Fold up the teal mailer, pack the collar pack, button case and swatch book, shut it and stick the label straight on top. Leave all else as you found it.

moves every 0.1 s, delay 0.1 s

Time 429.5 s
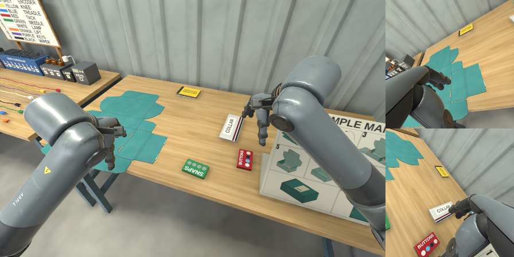C542 R544587348500600499489501599096t517487622i529606624m506607625r482607621e602594279 L445596336501600499511499401096t517513622i529394623m506393625r482393621e399604259 E494542

hold
R500497500 L500497500
R500490500e500491501 L500490500e500491501
R500482500e500482500 L500482500e500482500
R500476499e500477501 L500476499e500477501
R500476499e499478502 L500476499e500478502
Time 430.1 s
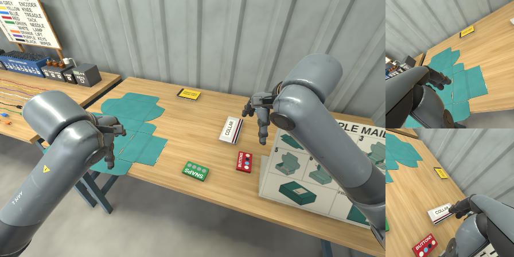C542 R544585348500600499489501599096t517487622i529606624m506607625r482607621e602594280 L445595336501600499511499401096t517513622i529394623m506393625r482393621e399604259 E494542

R500478500e500479501 L500478500e500479501
R500485501e501481497 L500485501e500481497
R500493500e501489496 L500493500e500489495
hold
hold
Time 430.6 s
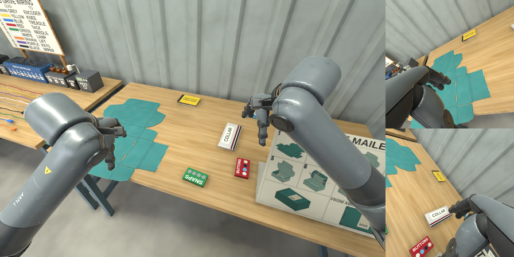C542 R544587348500600499489501599096t517487622i529606623m506607625r482607621e602594279 L445597336500600499511499401096t517513622i529394623m506393625r482393621e399604259 E494542

hold
hold
L500500500
B500500504
B500500512
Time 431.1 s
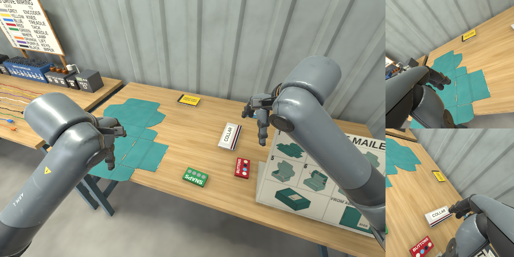C542 R544587348500600499489501599096t517487622i529606623m506607625r482607621e602594279 L445596336501600499511499401096t517513622i529394623m506393625r482393621e399604259 E494542

B500500523
R498500500 B500500532
L498500499 B500500540
B500500548
B500500555
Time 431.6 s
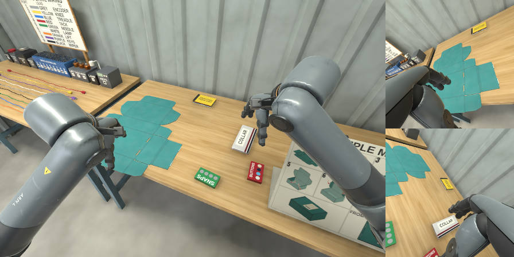C542 R543587348500600499489501599096t517487622i529606623m506607625r482607621e603594277 L444596335500600499511499401096t517513622i529394623m506393625r482393621e400604260 E494542

B500500561
R499500500 L499500500 B500500566
B500500571
B500500576
R499499500 B500500579
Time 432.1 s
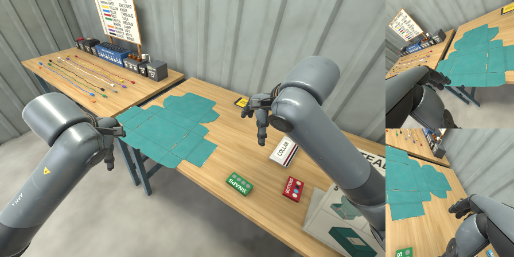C542 R543587348500600499489501599096t517487622i529606623m506607625r482607621e603594276 L444597335501600499511499401096t517513622i529394623m506393625r482393621e400604261 E494542

B500500581
B500500582
B500500583
L500499499 B500500582
B500500580
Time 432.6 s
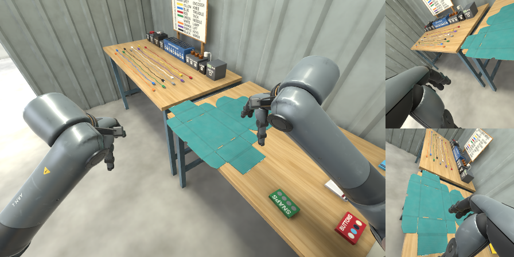C542 R543587348500600499489501599096t517487622i529606623m506607625r482607621e604594276 L444597335501600499511499401096t517513622i529394623m506393625r482393621e400604261 E494542

B500500577
L500500500 B500500573
B500500568
R501500500 B500500562
B500500555
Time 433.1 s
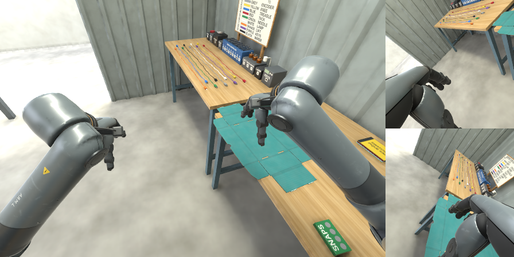C542 R543587348500600499489501599096t517487622i529606623m506607625r482607621e603594277 L444596335501600499511499401096t517513622i529394623m506393625r482393621e400604260 E494542

B500500548
R501500499 L501500500 B500500541
B500500533
B500500524
R501500500 L501499500 B500500515
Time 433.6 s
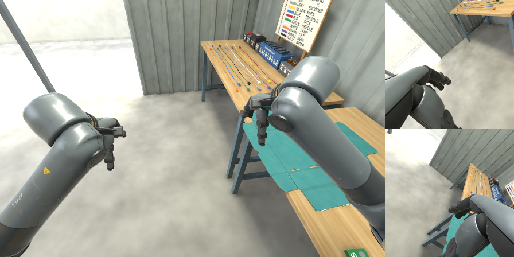C542 R543587348500600499489501599096t517487622i529606623m506607625r482607621e603594279 L444597336501600499511499401096t517513622i529394623m506393625r482393621e400604259 E494542

R502500500 L502499500
B503500501
B509500499
B517500499
B525500499
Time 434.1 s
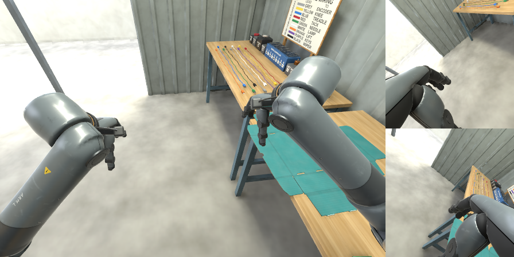C542 R544586349500600500489500599096t517487622i529606623m506607625r482607621e602594279 L445596336501600500511500401096t517513622i529394623m506393625r482393621e399604259 E494542

B532500499
B538500500
B544500500
B549500500
B554500500
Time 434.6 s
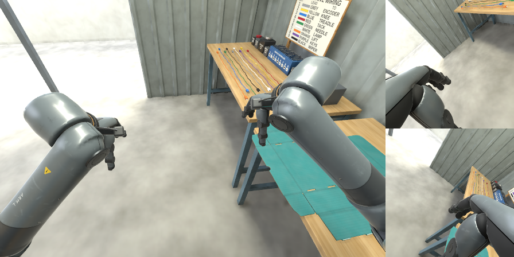C542 R544587348500600500489500599096t517487622i529606623m506607625r482607621e602594277 L445596336501600499511499401096t517513622i529394623m506393625r482393621e399604256 E494542

B559500500
B563500499
B566500499
R500500500 B569500499
B571500500
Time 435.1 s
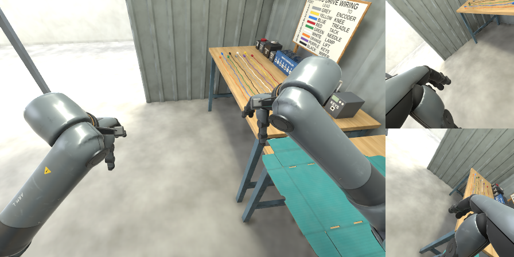C542 R544587348500600499489501599096t517487622i529606623m506607625r482607621e602594276 L445596336501600499511499401096t517513622i529394623m506393625r482393621e400604255 E494542

B572500500
B572500500
B571500499
L500500500 B570500499
B568500499
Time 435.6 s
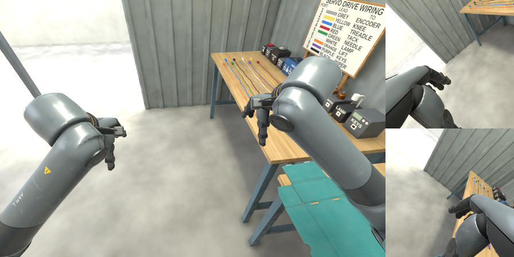C542 R544587348500600499489501599096t517487622i529606623m506607625r482607621e602594275 L445596336501600499511499401096t517513622i529394623m506393625r482393621e400604254 E494542

B564500500
B561500500
B557500500
B552500499
B546500500
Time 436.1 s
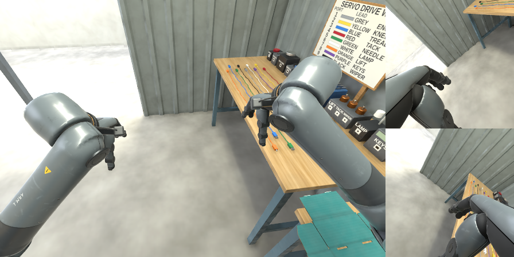C542 R544587348500600499489501599096t517487622i529606623m506607625r482607621e602594279 L445597335501600499511499401096t517513622i529394623m506393625r482393621e399604258 E494542

B540500500
B534500500
B527500500
B520500500
B512500500
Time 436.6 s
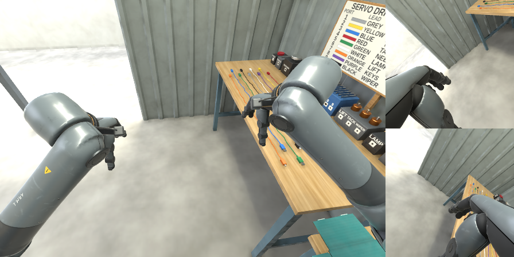C542 R544587348500600499489501599096t517487622i529606623m506607625r482607621e602594278 L445597335501600499511499401096t517513622i529394623m506393625r482393621e399604257 E494542

B505500499
B501500497
B500500491
B500500483
B500500475
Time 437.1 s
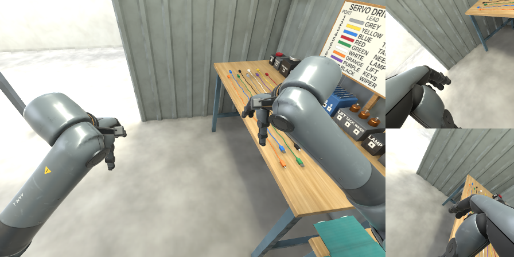C542 R544587348500600499489501599096t517487622i529606623m506607625r482607621e602594280 L445596336501600499511499401096t517513622i529394623m506393625r482393621e399604258 E494542

L501500501 B500500468
B500500462
R501500499 B500500456
L501500500 B499500451
R501500500 B500500445
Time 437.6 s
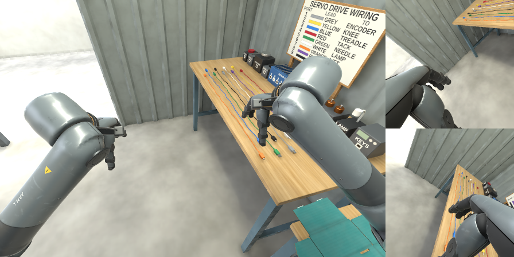C542 R544587348500600499489501599096t517487622i529606623m506607625r482607621e601594281 L445596336501600499511499401096t517513622i529394623m506393625r482393621e399604257 E494542

B500500440
B500500434
L501500500 B500500430
R501499499 B500500426
B500500423
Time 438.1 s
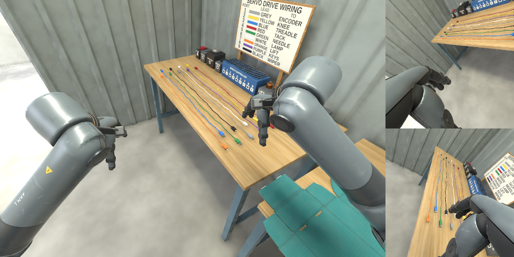C542 R544587348500600499489501599096t517487622i529606623m506607625r482607621e600594282 L445597336501600499511499401096t517513622i529394623m506393625r482393621e398604256 E494542

B500500420
B500500418
B500500416
B500500414
B500500414
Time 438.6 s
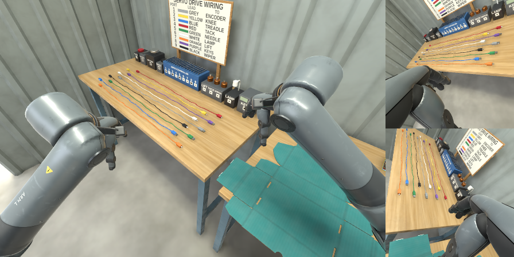C542 R544587348500600499489501599096t517487622i529606623m506607625r482607621e600594282 L445597336501600499511499401096t517513622i529394623m506393625r482393621e398604255 E494542

B500500416
B500500417
R500500499 B500500418
B500500419
B500500422
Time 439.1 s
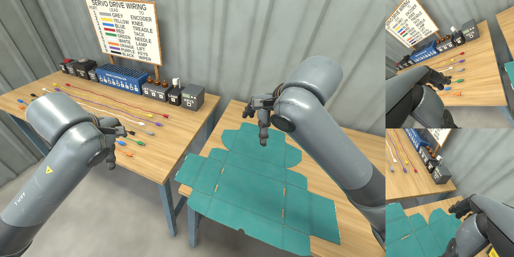C542 R544587348500600499489501599096t517487622i529606623m506607625r482607621e600594282 L445597336501600499511499401096t517513622i529394623m506393625r482393621e398604256 E494542

B500500426
B500500430
B500500435
B500500439
R499500500 B500500445
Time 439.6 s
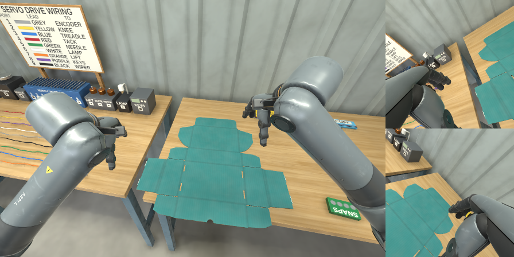C542 R544587348500600499489501599096t517487622i529606623m506607625r482607621e601594281 L445597336500600499511499401096t517513622i529394623m506393625r482393621e398604256 E494542

B500500450
B500500457
R499499500 L499499499 B500500463
B500500470
R499500500 B500500477
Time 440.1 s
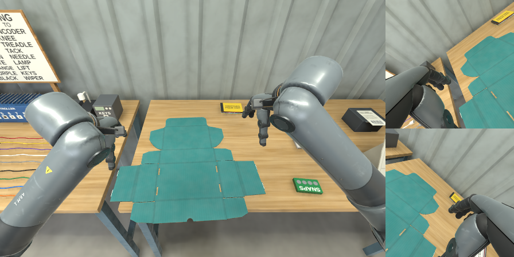C542 R544587348500600499489501599096t517487622i529606623m506607625r482607621e601594280 L445596336500600499511499401096t517513622i529394623m506393625r482393621e399604258 E494542

L499501500 B500500484
R499500500 B500500491
L499500500
hold
hold
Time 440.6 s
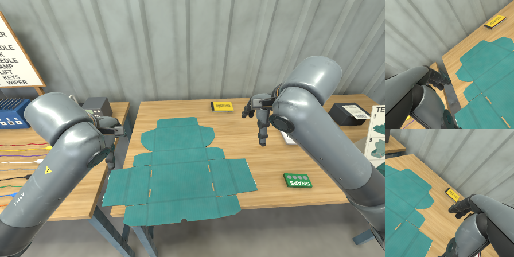C542 R544587348500600499489501599096t517487622i529606623m506607625r482607621e602594279 L445596336500600499511499401096t517513622i529394623m506393625r482393621e399604259 E494542

hold
hold
E508505
E520513
E527517
hold
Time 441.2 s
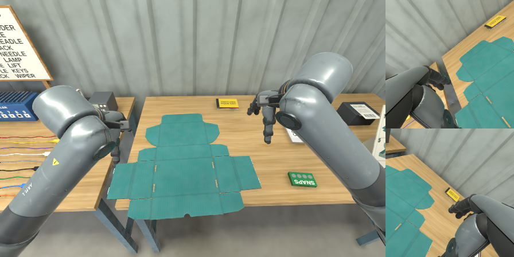C544 R549586346500600499494501600096t517487622i529606623m506607625r482607621e604594275 L450596339501600499506499400096t517513622i529394623m506393625r482393621e401603264 E497544

hold
hold
hold
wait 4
Lm500508500r500502501
Lm500530495r502525501
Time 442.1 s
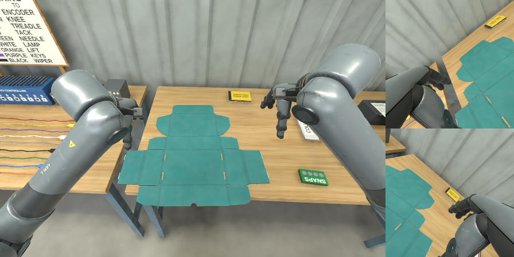C546 R555585344500600499499501600096t517487622i529606623m506607625r482607621e606593269 L456595341500600499501499400096t517513622i529394623m506393625r482393621e403603269 E500546

Li500501500m500552475r505554485
Lm500551455r504558459
Lm500529458r502537448
hold
hold
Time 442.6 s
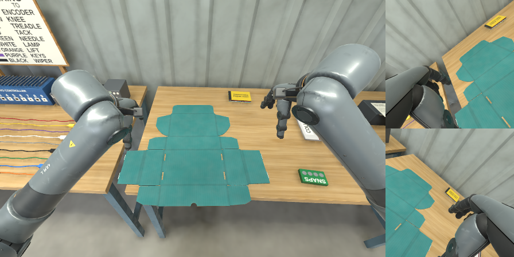C546 R555585344500600499499501600096t517487622i529606623m506607625r482607621e606593269 L456595341500600499501499400071t517513622i529395624m506455579r487459576e403603269 E500546

Lr500500495
hold
Rm500492500r500498500
Rm500470495r502475501
Rm500447475r505446485
Ri500499500m500449455r504442459
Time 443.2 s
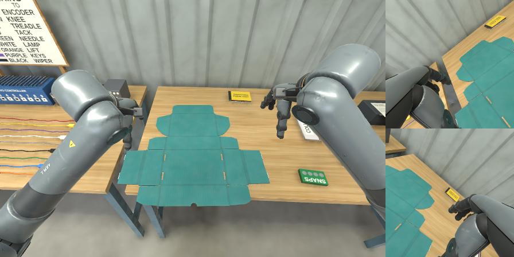C546 R555585344500600499499501600092t517487622i529606623m506585622r484590622e606593269 L456595341500600499501499400071t517513622i529395624m506456575r487460567e403603269 E500546

Rm500471458r502463447
Rr500487467
hold
Rr500500495
R500502500500498500500t500503501i499492501 L500501502500502500500t500497501i499508502
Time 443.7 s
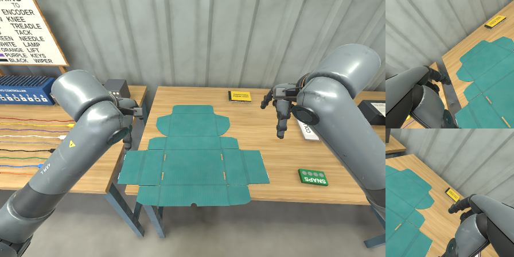C546 R555585344500600499499501600071t517487622i529605624m506544576r487539571e606593269 L456595341500600499501499400071t517513622i529395624m506456575r487460567e403603269 E500546

R496509501501492500500t500508502i499486502 L500507508501507499500t500492502i499514502
R491515503501485501500t500512502i499490501 L499513513502512498500t500488502i499514501
R489518503501482501500t500510501i500494500 L497515516503515498500t500490501i500504500
R489518503501481501500t500504500i500496500 L497515517503515498500t500496500i500502500
R489519504501481501500t500502500 L498515516503515498500t500498500i500501500
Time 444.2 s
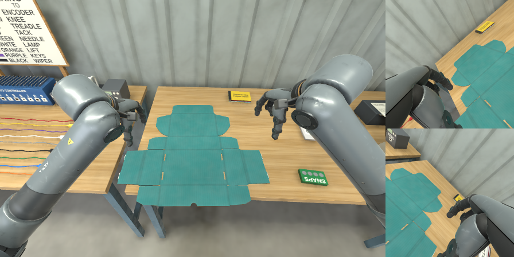C546 R552591345499600500480499598053t517499624i528592625m506544575r487540567e607595266 L455600347502600501485502401053t517502624i528409625m506456575r487460567e401603266 E500546

R490519504501482501500t500503500 L498515516503515498500t500497500
R490519503501482502500 L498516517503515498500
R490518503501482502500t500501500i500497500 L498515517503515498500i500503500
R489518504501482501500t500510501i499488500m500500497r500500498 L498515517503515498500t500488501i499513500m500500497r500500498
R489519504501482501500t500501500i500498500m500500499r500500499 L498515517503515498500t500499500i500502500m500501500r500501500
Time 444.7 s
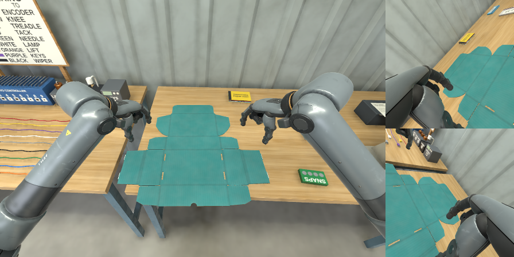C546 R546601347497600501448497585048t517502624i527589625m506544575r487540567e606598262 L454608356507600505457507410048t517498624i527411625m506456575r487460567e400604263 E500546

R489518504502482501500i501505500m500500501r500500501 L497515517503515498500t500489500i499509500m500500498r500500498
R490518503501481501500r500500501 L498515516503515498500t500505499i501492500m500500501r500500501
R490518503501481501500m500500501 L498515516503515498500m500500501
R490519504501482502500i500501500 L498515517503515498500i501492499
R489519504501482502500 L498515517503515498500
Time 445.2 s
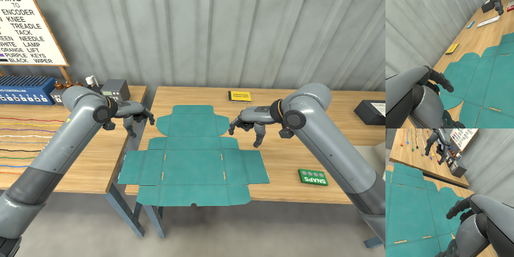C546 R541611349495600502421495561047t517503624i527589625m506544575r487540567e605599264 L454617365512599507434513426043t517494624i527413626m506456574r487460566e400602267 E500546

R489518504501482501500 L498515517503515498500
R490518503501482501500 L497515517503515498500
R490518503501482501500 L497515517503515498500
R489519503501482501500 L498515517503514498500
R489518504501482501500 L498515517502514498500
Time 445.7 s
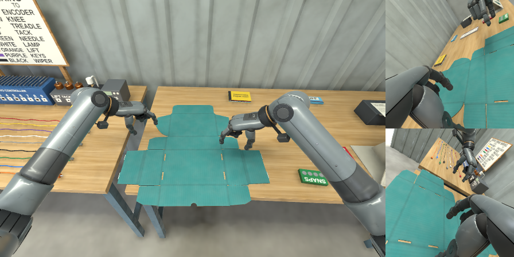C546 R535622351491600501405492531047t517503624i527590625m506544575r487540567e601599269 L453625374518598508416520449047t517497624i527410625m506456575r487460567e403599276 E500546

R489518504501482501500 L497515517502515499500
R491516504501483501500 L498514515503514499500
R495509502501490501500 L499508509502508499500
hold
hold
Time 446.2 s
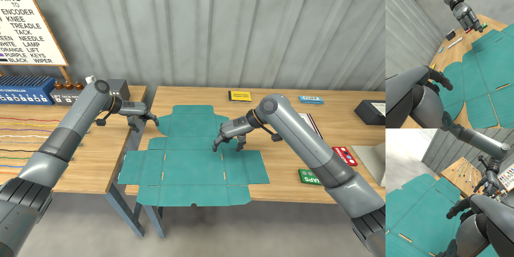C546 R530630352489599500401489502047t517503624i527590625m506544575r487540567e596599276 L452633382523597507407524471047t517497624i527410625m506456575r487460567e410593287 E500546

R500499499
hold
hold
R500501501
L500500500
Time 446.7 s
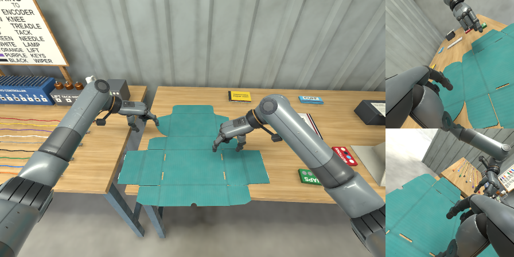C546 R530630352489599500401489502047t517503624i527590625m506544575r487540567e596599276 L452632382523597507407524471047t517497624i527410625m506456575r487460567e410593287 E500546

hold
hold
R480504498500499497500t500495500i501505500 L503520498502501494500
R461508495500499494500t500489500i501511500 L505538495503501489500
R453513495500498492500t500485498i501511499 L504538495503500490500
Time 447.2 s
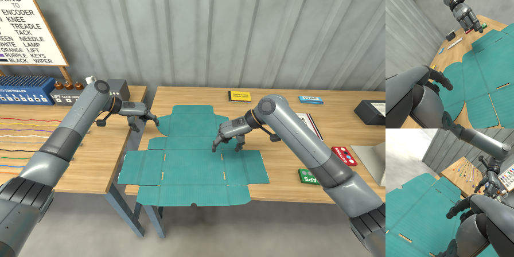C546 R526631352491600500400491501049t517502624i528591625m506544575r487540567e594599278 L452635382526596508408527472047t517497624i527410625m506456575r487460567e411595287 E500546

R455517495500498493500i501509498 L501526498502500494500
R466527496500499496500 L501518499
R479536498 L503512499
R489534499 L502506500
R494527499
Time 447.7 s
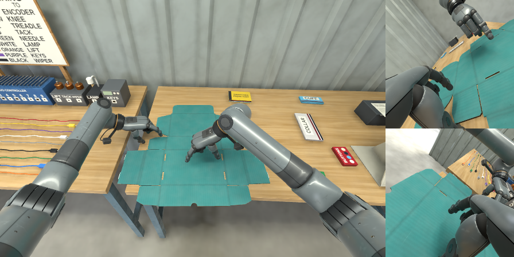C546 R507644350501600499400501499071t517487622i529605624m506544575r487540567e583602283 L454648381536593511411537473048t517497624i527410625m506456575r487460567e415598286 E500546

R498521501
R500516501 Lt500499500
R500509501 L501505499
Lt499499500
hold
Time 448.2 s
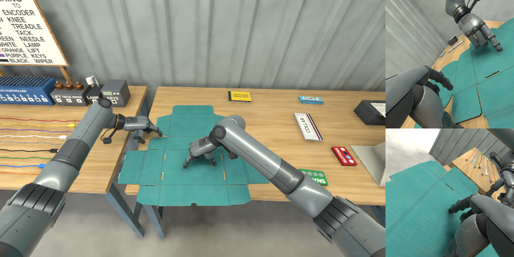C546 R505653350500600500400500499072t517486622i529605624m506544575r487540567e580605282 L454649381535593511411536473048t517497623i527410625m506456575r487460567e415598287 E500546

hold
L504502499501500497500
Rt500501501 L507500498501500495500
L513499499
R500505500t500502501 L515500500500500498500t501499500
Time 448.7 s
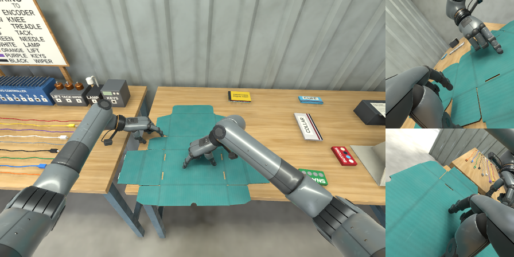C546 R505653350499600500400499499072t517486622i529605624m506544575r487540567e581605282 L456648380538592512412540474047t516497623i527410625m506456575r487460567e415599285 E500546

L509498500501500497500t501500500
Ri500501499 L501494500502500495500
Ri500499500 L500493500501500496500
Ri500498500 L501493501500500498500
Ri500497501 L501493501
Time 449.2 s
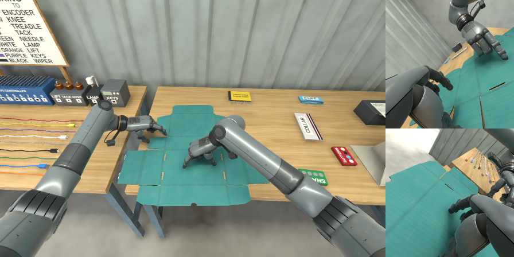C546 R505653350499600500400499499072t517486621i529605623m506544575r487540567e581605282 L460646380543589513414545474049t516499623i527410625m506456575r487460567e416601284 E500546

Rt500503501i500495502 L502492501t501497501
Ri499494502 L502492500
Ri499492502 L502493500t500499500
R502506500i499491502 L503494501
Rt500504501i499491502 L502496502500500501500
